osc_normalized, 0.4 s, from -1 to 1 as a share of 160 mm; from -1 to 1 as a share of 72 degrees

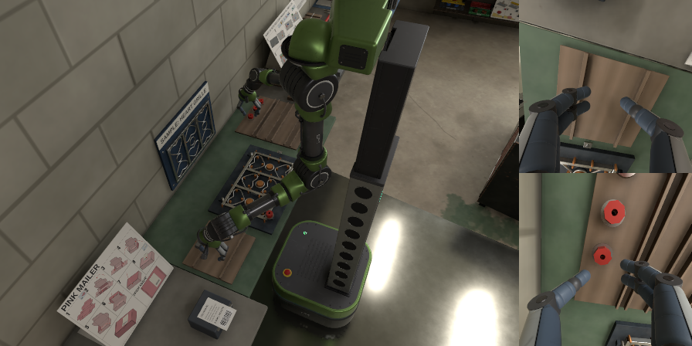R 561 -342 860, -6 -1 -100, -94 -34 6, 42, tips 0 -30 146, 12 29 147, -12 29 146. L 334 458 879, 0 0 -100, 99 17 0, 41, tips 0 30 145, 12 -29 147, -12 -29 147. Base. Camera -174 1029 2211, 29 -58 -76, -91 -42 -4

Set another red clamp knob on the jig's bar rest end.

[0.024, -0.041, -0.043, -0.001, 0.000, -0.010, 0.34, 0.000, 0.000, 0.000, 0.000, 0.000, 0.000, 0.000, 0.000, 0.000, 0.000, 0.000, 0.000, 0.000, 0.000, 0.000, 0.34, 0.000, 0.000, 0.000, 0.000, 0.000, 0.000, 0.000, 0.000, 0.000, 0.000, 0.000, 0.000]
